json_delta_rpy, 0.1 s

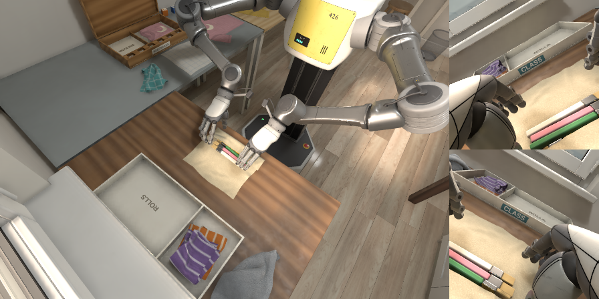R 639 -84 57, 13 14 -98, 99 -1 13, 96, tips 10 -5 135, 24 106 137, 6 108 136, -11 108 131. L 638 74 57, 12 -14 -98, -99 0 -13, 96, tips 10 3 135, 25 -108 136, 6 -109 135, -12 -108 131. Base. Camera 1082 261 774, -46 -31 -83, -63 77 6

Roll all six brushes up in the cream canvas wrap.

{"right": {"position": {"x": -10.0, "y": 3.3, "z": -1.9}, "rotation": {"roll": 0.9, "pitch": -1.5, "yaw": 0.2}, "grip": 0.89, "ring": {"ring_x": 0.0, "ring_y": -1.1, "ring_z": 0.0}}, "left": {"position": {"x": -10.2, "y": -2.5, "z": -2.4}, "rotation": {"roll": -0.8, "pitch": -1.4, "yaw": -0.1}, "grip": 0.87, "thumb": {"thumb_x": 0.0, "thumb_y": -6.3, "thumb_z": 0.9}, "index": {"index_x": 0.0, "index_y": 2.4, "index_z": 0.4}, "ring": {"ring_x": 0.0, "ring_y": 1.1, "ring_z": 0.0}}}
